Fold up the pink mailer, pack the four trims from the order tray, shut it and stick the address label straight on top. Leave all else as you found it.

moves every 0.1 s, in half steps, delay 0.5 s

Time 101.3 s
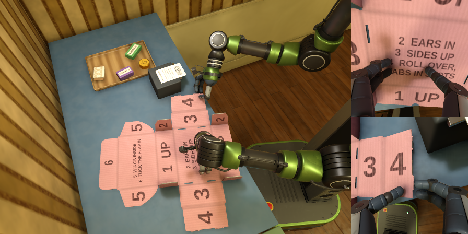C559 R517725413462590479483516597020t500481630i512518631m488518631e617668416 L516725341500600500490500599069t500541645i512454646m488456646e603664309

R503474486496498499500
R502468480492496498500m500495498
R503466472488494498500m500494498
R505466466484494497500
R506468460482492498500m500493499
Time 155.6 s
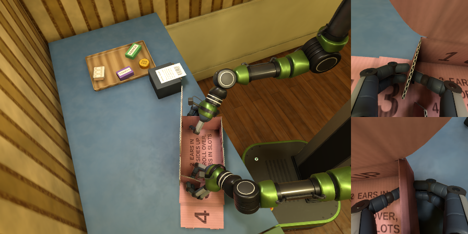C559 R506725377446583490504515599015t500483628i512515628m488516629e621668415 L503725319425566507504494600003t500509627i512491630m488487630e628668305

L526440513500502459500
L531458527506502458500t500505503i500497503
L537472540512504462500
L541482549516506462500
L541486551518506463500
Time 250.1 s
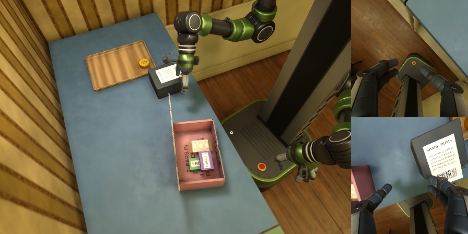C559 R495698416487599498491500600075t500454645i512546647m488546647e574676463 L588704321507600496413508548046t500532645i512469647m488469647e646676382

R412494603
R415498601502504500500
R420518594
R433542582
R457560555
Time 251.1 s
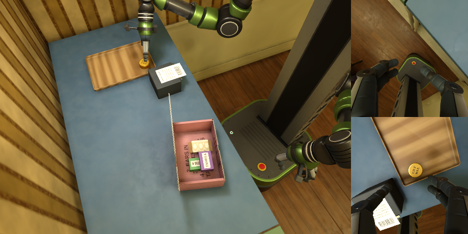C559 R457702460487599499494500600075t500454645i512546647m488546647e545671468 L588704321507600496413508548046t500532646i512469647m488469647e646676382

R502498500
hold
hold
R502498498
R503498496
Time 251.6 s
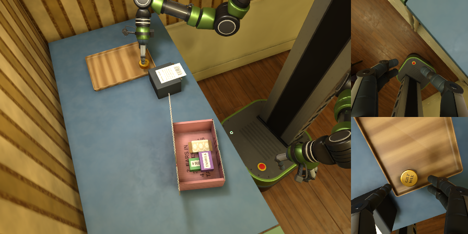C559 R455710462486599500494500600075t500454645i512546647m488546647e546671468 L588704321507600496413508548046t500532646i512469647m488469647e646676382

hold
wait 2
R498516500t500505500i500496500m500496500
R496534501t500504500i500497500m500497500
R496550501t500512500i500491500m500491500
R498554502t500502500i500499500m500498500
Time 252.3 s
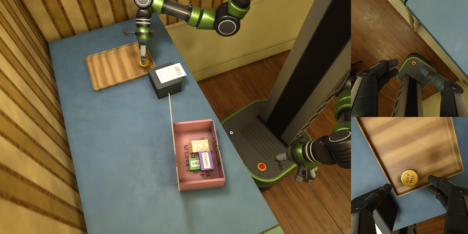C559 R455710462486599499494500600075t500454645i512546647m488546647e546671468 L588704321507600496413508548046t500532645i512469647m488469647e646676382

R500552500t500510499i500492499m500492499
R502544500t500497500i500501500m500501500
R502528500m500501500
hold
Ri500501500
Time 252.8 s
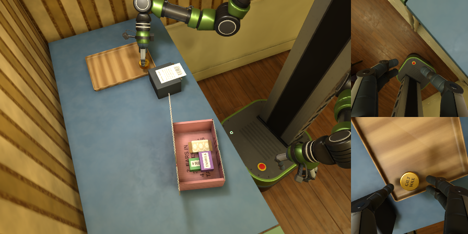C559 R454717462486599499494500600061t500462645i512540647m488540647e546671468 L588704321507600496413508548046t500532645i512469647m488469647e646676382

hold
hold
Rt500505500i500495500m500495500
hold
Rt500505500i500495500m500495500
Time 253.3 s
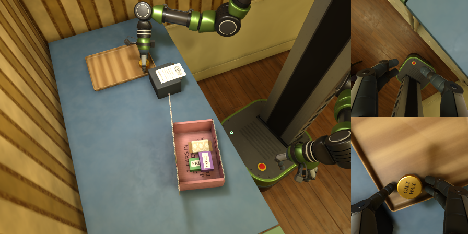C559 R454723462486599499494500600064t500459645i512540647m488540646e546671468 L588704321507600496413508548046t500532645i512469647m488469647e646676382

Rt500505500i500495500m500495500
Rt500505500i500495500m500495500
Rt500505500i500495500m500495500
Rt500505500i500495500m500495500
Rt500499500i500495500m500500501
Rt500499500i500499500m500501500
Rt500504499i500498499m500497499
Rt500510498i500496499m500494498
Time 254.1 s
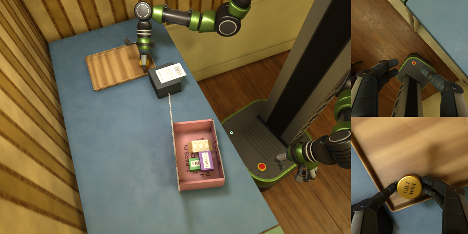C559 R454723462486599499494500600048t500467645i512532647m488533647e546671468 L588704321507600496413509548046t500532645i512469647m488469647e646676382

Rt500512497i500493498m500492498
R502482500
R502456500i500492499m500491499
R502424498t500509499
R502402498
R502410498
R502444500
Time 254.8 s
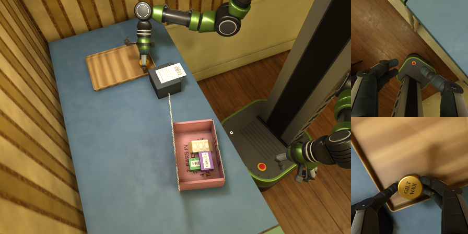C559 R454723462486599499494500600045t500469645i512530646m488532646e546671468 L588704321507600496413509548046t500532645i512469647m488469647e646676382

hold
hold
hold
R523482476500502500500
R547466450500506500500
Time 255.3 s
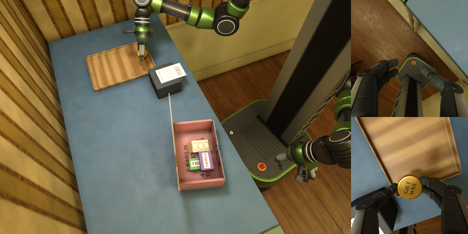C559 R454706462486599499494500600045t500469645i512529647m488531647e544670468 L588704321507600496413508548046t500532645i512469647m488469647e646676382

R568458424500508500500
R581464412500510500500
R586476405500510500500
R589488403500510500500
R589496403498510500500
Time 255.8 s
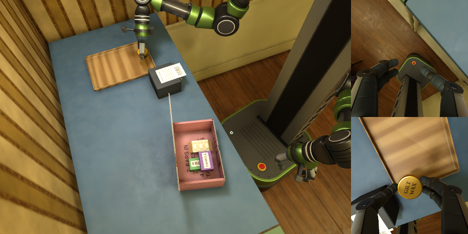C559 R457703458486599500495500600045t500469645i512529647m488531647e547671467 L588704321507600496413509548046t500532645i512469647m488469647e646676382

R589498403498510500500
R589498403498512500500
R589498403500512500500
R589500403500510500500
R587500403498510500500
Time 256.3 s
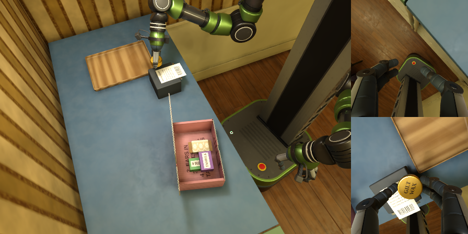C559 R475699438486599501503499600045t500469645i512529647m488531647e563675462 L588704321507600496413509548046t500532646i512469647m488469647e646676382

R585500401498510500500
R581500398498510500500
R572500392498508500500
R559500387498506500500
R542502380498504500500
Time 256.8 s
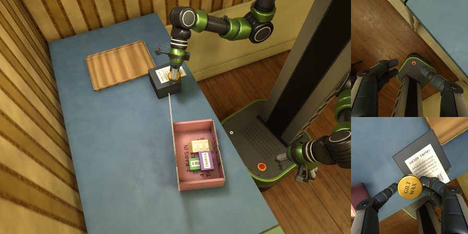C559 R494699416486599503511499599045t500469645i512529647m488531647e577676464 L588704321507600496413508548046t500532645i512469647m488469647e646676382

R529502375
R519502373
R513502372
R509506371
R508512377
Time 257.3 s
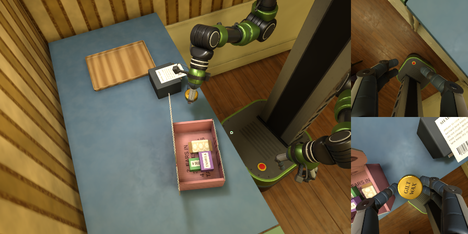C559 R509699391486599503517499598045t500469645i512529647m488531647e576676463 L588704321507600496413508548046t500532645i512469647m488469647e646676382

R506540407
R505566444
R503580476
R501578494 L502498502
R502564502
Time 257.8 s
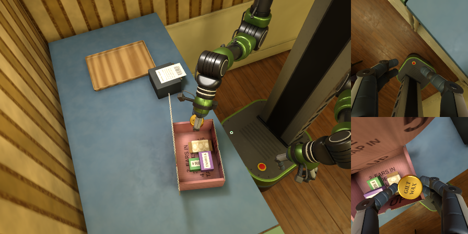C559 R512701363487599504518499598045t500469645i512529647m488531647e566674447 L588704321507600496413508548046t500532645i512469647m488469647e646676382

R501546504
R502526502
hold
hold
hold
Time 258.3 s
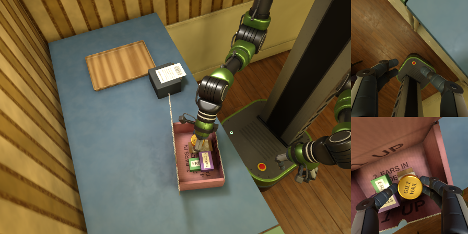C559 R512717355487599503518499598045t500469645i512529647m488531647e566674444 L588704321507600496413508548046t500532645i512469647m488469647e646676382

hold
R500498502
R499498504
hold
hold
hold
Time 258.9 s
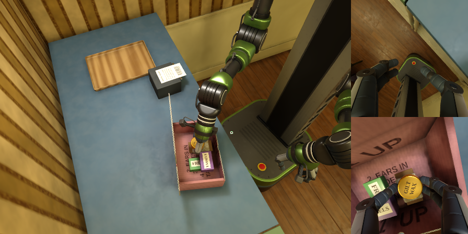C559 R512720355487599503518500598045t500469645i512529647m488531647e566674445 L588704321507600496413508548046t500532645i512469647m488469647e646676382

R500500502t500507499i500495499m500494499
R500502502t500502500i500498500m500498500
Rt500499500i500501500m500501500
R502496502t500498500i500502500m500502500
R502470502t500497500i500503500m500503500
R502438502t500496500i500504500m500504500
R503402505i500505500m500503500
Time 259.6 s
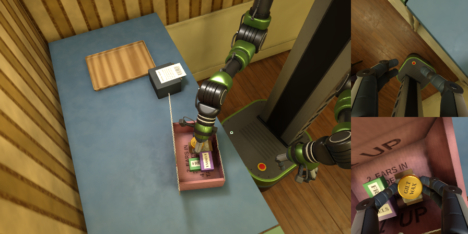C559 R512720355487599503518500598046t500468646i512530647m488532647e566674445 L588704321507600496413508548046t500532645i512469647m488469647e646676382

R509386514i500503500m500501500
R527394540
R544416568
R550442577
R542460565
R526478542
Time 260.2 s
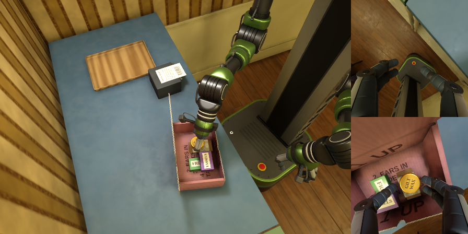C559 R512708356486599503518500598054t500464646i512535647m488536647e566674444 L588704321507600496413508548046t500532645i512469647m488469647e646676382

hold
hold
hold
hold
hold
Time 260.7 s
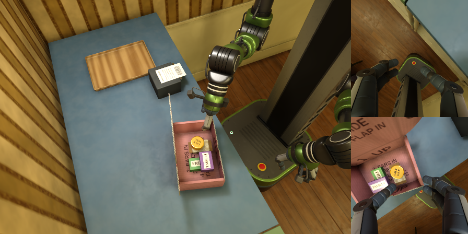C559 R521693368486599502518500598055t500463646i512535647m488536647e570676452 L588704321507600496413508548046t500532645i512469647m488469647e646676382

hold
R504498501
R504500501
hold
hold
hold
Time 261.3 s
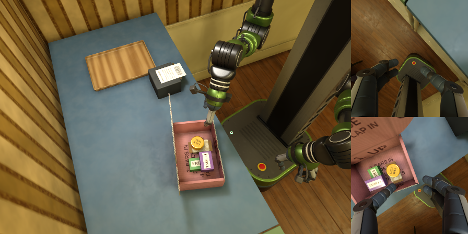C559 R521692370487599503518500598055t500463646i512535647m488536647e571676452 L588704321507600496413508548046t500532646i512469647m488469647e646676382

R502494502 L502494502
R502480502e500482500 L502480502e498482498
R500464502e500466500 L500464502e498466498
R500454500e500452500 L500454500e500452498
R502460502e500458500 L502460502e500458500
R502474502e500472500 L502474502e500472500
hold
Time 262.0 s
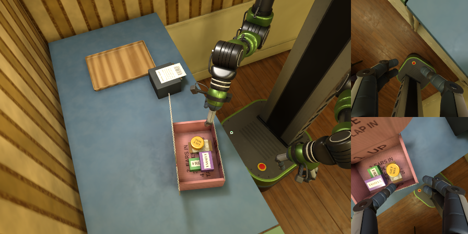C559 R522691370487599503518500598055t500463646i512535647m488536647e571675452 L588703321507600496413508548046t500532646i512469647m488469647e646675382

hold
hold
B500501500
B498505496
B495514487
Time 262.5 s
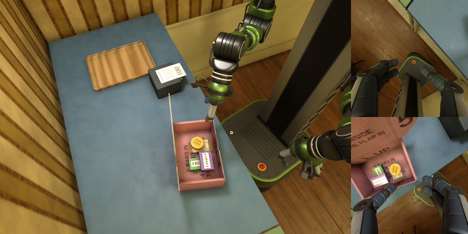C559 R522684370487599503518499598055t500463646i512535647m488536647e571667452 L588696321507600496413508548046t500532646i512469647m488469647e646667382

B491525475
B487535465
B483544456
B481552449
B480558444
L500500498 B479560441
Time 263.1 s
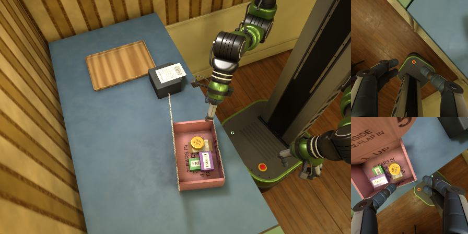C559 R523684370487599503520500598055t500463646i512535647m488536647e577667451 L588696320508600495414509550046t500532645i512469647m488469647e649668378

B479561440
B480559442
B481555445
B482550451
B485542458
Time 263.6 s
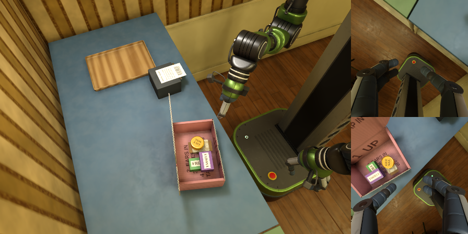C559 R537684372487599505538500593055t500463646i512535647m488536647e605667440 L591696310506600494425509565046t500532645i512469647m488469647e662668355

B488533467
B492522477
B495511489
hold
hold
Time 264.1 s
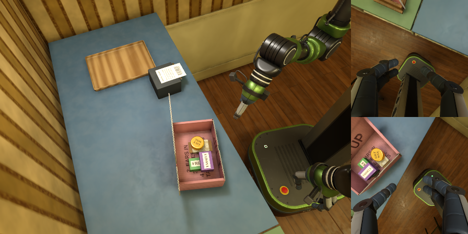C559 R551684370489599508556500583055t500463646i512535647m488536647e631667424 L592696298505600493440508579046t500532645i512469647m488469647e670668329

hold
hold
hold
hold
hold
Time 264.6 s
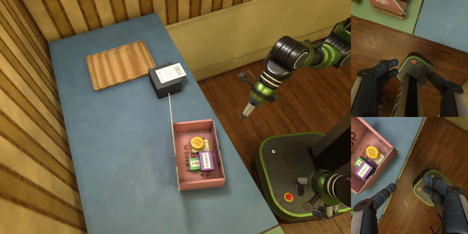C559 R555684369489599509561500579055t500463646i512535647m488536647e637667420 L592696296504600493444508583046t500532645i512469647m488469647e671668323

hold
R499500504500498500500t500501500i500499500m500499500 L497498504t500499500i500501500
R491500506498490502500t500505500i500495500m500495500 L478494510501506504500
R482502511497480504500 L452490517503514507500
R471504515497470505500t500501500i500499500m500499500 L423486528504522511500
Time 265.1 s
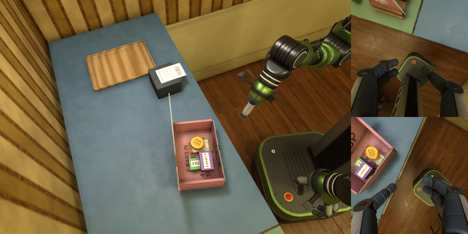C559 R555684369489599509561499579055t500463646i512535647m488536647e637667420 L592696296504600493444508583046t500532645i512469647m488469647e671668323

R462506519495460505500t500507499i500494499m500494499 L401482535506528513500
R455506522495456505500t500501500i500499500m500499500 L390480541507532518500
R453506523495454507500t500506499i500495499m500495499 L386480543509534518500
R455506524495454507500t500499500i500501500m500501500 L386480543509534518500
R455504522495454507500m500501500 L384478542509534518500
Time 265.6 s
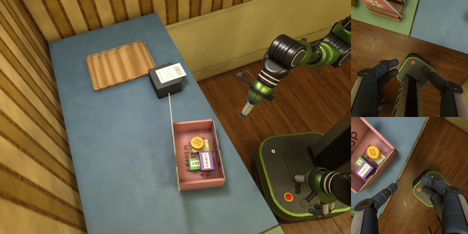C559 R553684370488599507555501584048t500467646i512532647m488532647e636667421 L586695298502600494448506585045t500531646i512470647m488469647e666668320

R453504521495454507500m500501500 L384476540506534520500
R451504519496454507500 L385476536504536519500
R446498516498454508500 L388474529500536518500
R440492513502454511500 L394472522496538520500
R433486507505456515500 L402470513492538519500
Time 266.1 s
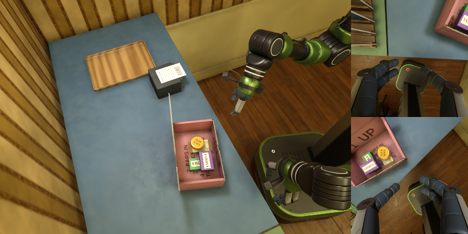C559 R542686375482598497520507598042t500470645i512529646m488530646e630666421 L558691307488599501473496596044t500531646i512470647m488469647e647667314

R430480502507458518500 L411468505488538520500
R425474497510460520500 L419468498486538520500
R422470493512460521500 L423468497486538520500
R420468490514460521500 L425470495484536519500
R420466490514460523500 L426470493484536519500
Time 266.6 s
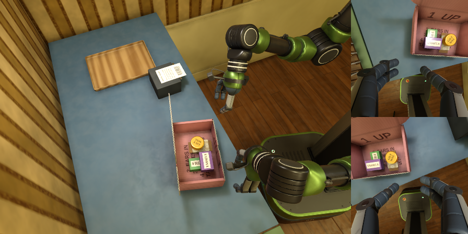C559 R529686378477597490484507599044t500469645i512530646m488530646e618663420 L533686314475597506502495600044t500531646i512470647m488469647e626662310

R420468492512460523500 L426472493484536519500
R420470492512462523500 L425472495484536517500
R420474492514462523500 L425476495484536517500
R422476493514462523500 L427478496484536517500
R434480493511468518500 L438484494487530516500
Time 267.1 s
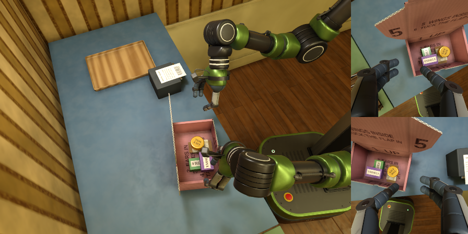C559 R512681377467594489457495590044t500469645i512530646m488530646e601656417 L517680313464593504528507596044t500531646i512470647m488469647e611654309

R450486494507474514500 L454486495489524512500
R472490497504484509500 L474490497494514509500
R490494500
R500496502
hold
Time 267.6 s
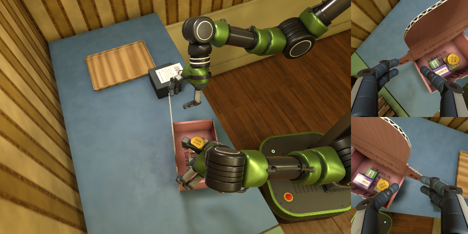C559 R494675375455588487435478573044t500469645i512530646m488530646e588646414 L499675312453588505551522583044t500531646i512470647m488469647e598645308

hold
hold
hold
L502498502
L503498505
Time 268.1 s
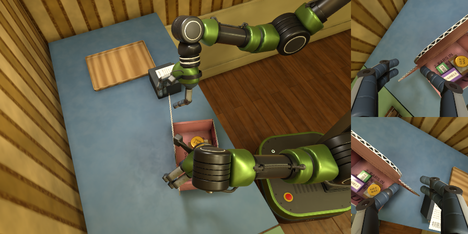C559 R488673374452586485430472566044t500469645i512530646m488530646e585643413 L494673311449586506556528578044t500531646i512470647m488469647e596642307

hold
hold
hold
R503512496 L502512498
R501526494 L503526496
R502538490 L505538497500498500500
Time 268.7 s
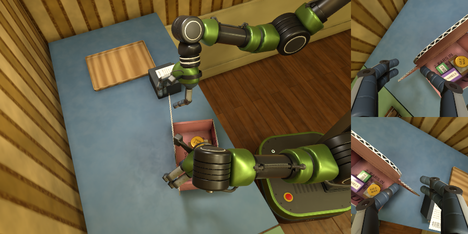C559 R488673374452586485430472566044t500469645i512530646m488530646e585643413 L494673311449586506556528578044t500531646i512470647m488469647e596643307

R502538490 L505538497500496500500
R504526493494510499500 L504524499506488499500
R503508496488522498500 L504510499513478498500
R504498499483530495500 L504498501517470497500
R504494501481532494500 L504494503519468498500
R504494501481532494500 L504492503520466500500
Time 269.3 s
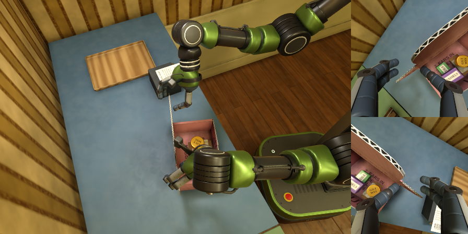C559 R488678373452586485430472566044t500469645i512530646m488530646e586644413 L495678311449586506556528578044t500531646i512470647m488469647e597644308

R504494501481532494500 L504494503520466500500
R506494501483532495500 L505494503518468500500
R508494500483532495500 L507494504519470498500
R508492502482530496500 L510494502519470498500m500501499
R510494502482530496500 L510494502519470498500m500502499
